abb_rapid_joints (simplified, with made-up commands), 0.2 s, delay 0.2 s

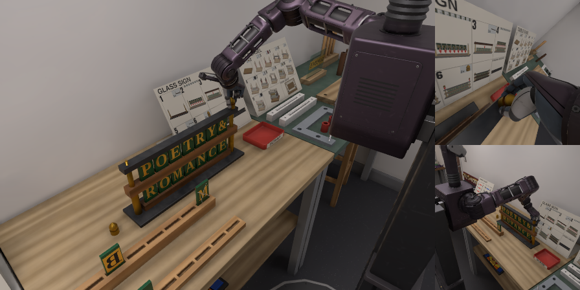R joints 103 14 -134 88 83 -80 148, 538 -137 222, 1 1 -100, 26 -97 0, 17, tips 9 24 104, 19 51 105, 5 55 106, -9 36 47, -18 35 43. Torso joints 858. Base. Camera -36 652 729, 51 -64 -58, -78 -62 -1
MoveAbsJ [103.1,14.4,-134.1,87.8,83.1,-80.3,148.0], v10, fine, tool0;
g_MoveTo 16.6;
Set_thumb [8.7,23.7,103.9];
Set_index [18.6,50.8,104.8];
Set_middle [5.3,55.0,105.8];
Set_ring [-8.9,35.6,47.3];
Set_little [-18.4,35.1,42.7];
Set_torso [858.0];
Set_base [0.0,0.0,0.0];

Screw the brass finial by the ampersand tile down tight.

MoveAbsJ [103.2,14.4,-134.0,88.3,84.0,-81.0,148.4], v20, fine, tool0;
g_MoveTo 1.8;
Set_thumb [14.0,39.6,98.9];
Set_index [18.0,43.6,101.8];
Set_middle [4.6,44.9,101.9];
Set_ring [-9.1,35.8,47.2];
Set_little [-18.1,35.1,42.7];
Set_base [-0.1,0.0,0.0];
